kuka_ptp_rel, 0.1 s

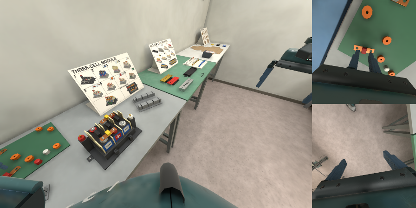R joints 121 63 -101 89 -76 107 -108, 451 -387 297, -1 -1 -100, 71 70 -1, 110. L joints 108 125 -110 105 -102 88 65, 176 605 56, 0 1 -100, 99 -13 0, 27. Torso joints 410. Base. Camera 113 8 496, 75 8 -66, 10 -99 0

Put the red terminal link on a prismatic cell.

L: PTP_REL {A1 0.01, A2 -0.03, A3 -0.82, A4 -0.10, A5 -0.21, A6 -0.79, A7 0.09}
